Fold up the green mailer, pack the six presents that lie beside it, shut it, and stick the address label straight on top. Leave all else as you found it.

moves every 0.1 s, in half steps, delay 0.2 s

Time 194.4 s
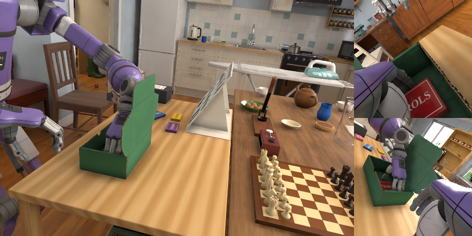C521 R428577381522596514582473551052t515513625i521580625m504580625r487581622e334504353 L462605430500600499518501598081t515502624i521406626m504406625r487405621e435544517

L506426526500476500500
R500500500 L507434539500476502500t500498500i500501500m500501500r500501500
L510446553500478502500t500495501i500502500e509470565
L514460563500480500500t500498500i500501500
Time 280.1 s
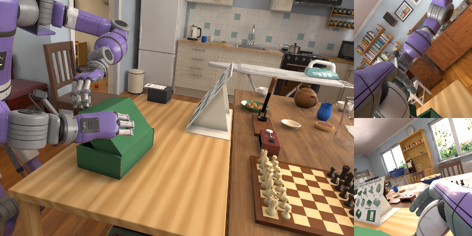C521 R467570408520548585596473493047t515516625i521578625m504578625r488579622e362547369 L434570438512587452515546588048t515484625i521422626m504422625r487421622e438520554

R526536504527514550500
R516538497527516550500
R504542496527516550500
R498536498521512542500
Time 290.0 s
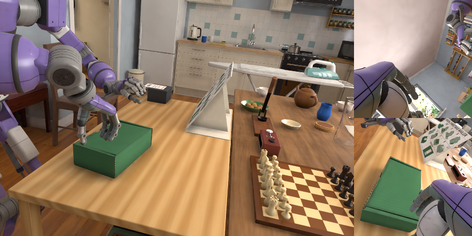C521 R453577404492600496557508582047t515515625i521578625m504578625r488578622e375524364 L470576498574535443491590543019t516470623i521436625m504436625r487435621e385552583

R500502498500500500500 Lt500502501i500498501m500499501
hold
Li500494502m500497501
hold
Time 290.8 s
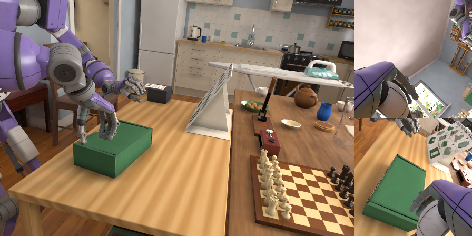C521 R452577404495600492553509584047t515515625i521578625m504578625r488578622e375524364 L470577502576535445489590542019t515470624i521436626m504436625r487436621e383551585

hold
L491506549496490502500
L479514601492480503500
L469518626492476505500
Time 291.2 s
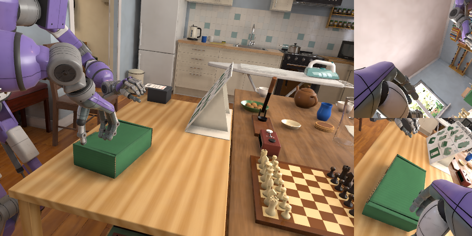C521 R452577404495600492553509584047t515515625i521578625m504578625r488578622e375524364 L469577503576535445488590541019t515470624i521436626m504436625r487436621e383551585

L471516624492476503500
L473516624490474503500
L475516623490474503500
L473516626490474505500
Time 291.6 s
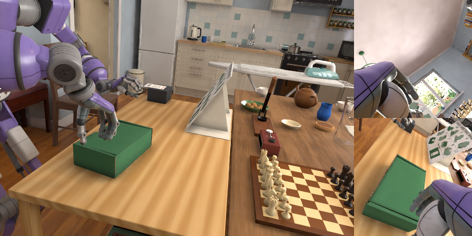C521 R452577404495600492553509584047t515515625i521578625m504578625r488578622e375524364 L464581529583535456479592533019t515470624i521436626m504436625r487436621e373543592

L473516624490476505500
L473516622492476503500
L473516622492474503500
L471516624490474503500
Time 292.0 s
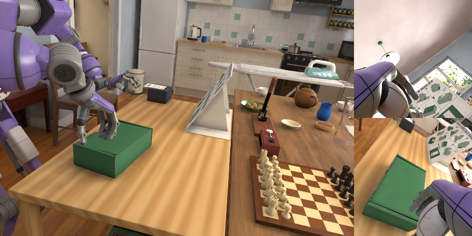C521 R452577404495600492553509584047t515515625i521578625m504578625r488578622e375524364 L458584556588535469471593522019t515470624i521436626m504436625r487436621e365536595

L473516624490474505500e478496500
L486516617492478503500e492498499
L498514608494480504500e504506498
L518512587496488502500
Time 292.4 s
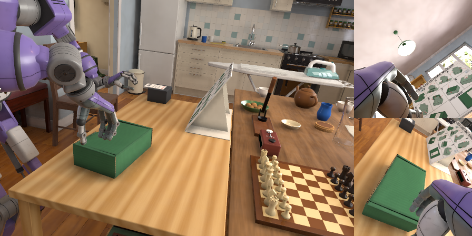C521 R452577404495600492553509584047t515515625i521578625m504578625r488578622e375524364 L452587582591537482465593510019t515470624i521436626m504436625r487436621e359534596

L531510566
L540508557
L541508551
L526504532
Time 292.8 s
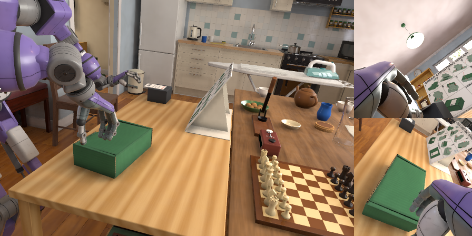C521 R452577404495600492553509584047t515515625i521578625m504578625r488578622e375524364 L457590600592537487464593505019t515470624i521436626m504436625r487436621e363537595

hold
L500500502
hold
hold
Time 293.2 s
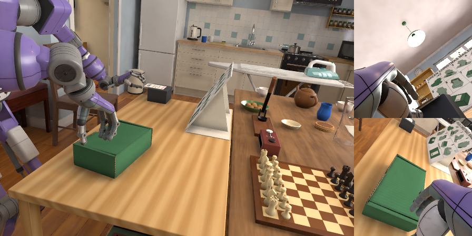C521 R452577404495600492553509584047t515515625i521578625m504578625r488578622e375524364 L461590605592537487463593505019t515470624i521436626m504436625r487436621e368540593

L516502501t500499500i500501500r500501500
L532502504t500497500i500503500m500503500r500502500
L532502502t500496499i500503499m500501500r500503500
L526500500t501492498i500505498m500502499
L512500497t500499500i500502500m500501500
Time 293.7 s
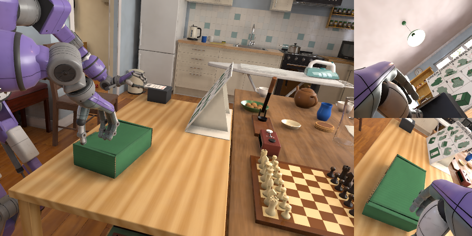C521 R452577404495600492553509584047t515515625i521578625m504578625r488578622e375524364 L464591606592537487463593505017t515469624i521437626m504437625r487437621e370542592

L504500498t500496499i500503500m500502500
Lt500492498i500505499m500503500
Lt500501501i500501500m500501500r500502500
Lt499501502i500502501m500504501r500505500
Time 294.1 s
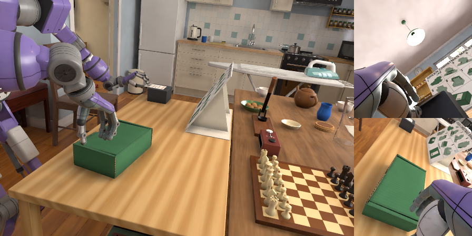C521 R452577404495600492553509584047t515515625i521578625m504578625r488578622e375524364 L468591605592537487463593505009t515464624i521441625m504439625r487439621e372543592

Lt499503502i500497501
Lt500503500m500505500r500505500
Lt500503500m500506500r500505500
Lt500497499i500502499m500501499r500505500
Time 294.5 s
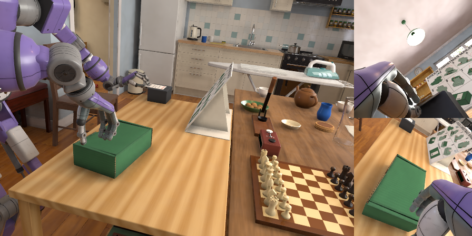C521 R452577404495600492553509584047t515515625i521578625m504578625r488578622e375524364 L468591605592537488463593505005t515463625i521444625m504443626r487443621e372543592

Lt501490498i500505499m500501499
Lt501485496i500508498m500502498
Lt501487495i500507498m500503498r501502499
Lt501488496m500504498r501504498
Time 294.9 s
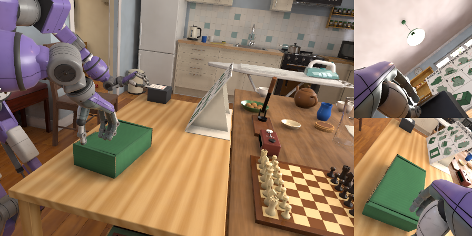C521 R452577404495600492553509584047t515515625i521578625m504578625r488578622e375524364 L468591605592537488463593505002t515461624i521444625m504446625r487448622e372543592

L502498500
L500490500
L500476500r501503499
L500452502m501504498
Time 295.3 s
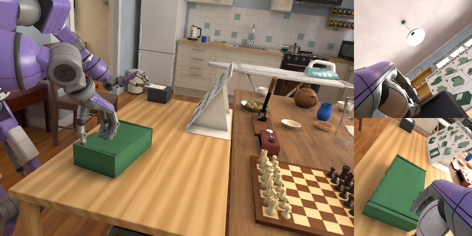C521 R452577404495600492553509584047t515515625i521578625m504578625r488578622e375524364 L468590606592537488463593505000t515459623i521446624m504446625r487448622e372543592

L498430502i499505498
L490418501i499506498e470424530
L484416501r499500500e460430523
L488444501e471456512
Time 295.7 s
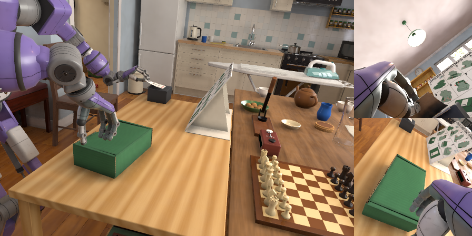C521 R452577404495600492553509584047t515515625i521578625m504578625r488578622e375524364 L468581606592537488463593505000t515457623i521446624m504446625r488451621e370533596

L496480500e490486503
L500498500
hold
L499498492
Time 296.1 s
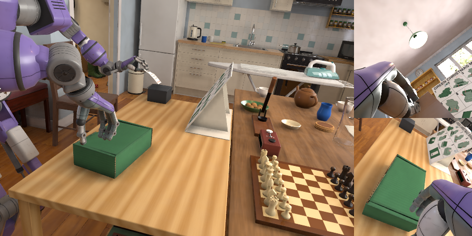C521 R452577404495600492553509584047t515515625i521578625m504578625r488578622e375524364 L465570606592538488463593505000t515457623i520446625m505446625r487451621e364523599

L489498453500502500500
L484496409500504500500e462498497
L486496385e464504495
L493498377500504500500e476518492
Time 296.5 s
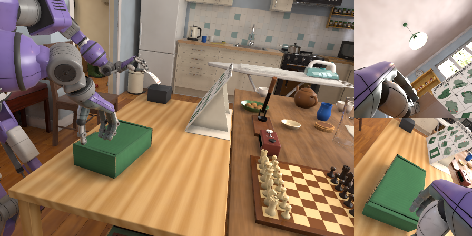C521 R452577404495600492553509584047t515515625i521578625m504578625r488578622e375524364 L465569602592537487463593505000t515457623i520446625m505446625r487451621e362524599

L495500375e483526491
L497500373500504500500e491532489
L495502377500506500500e495540486
L493502375e497548482
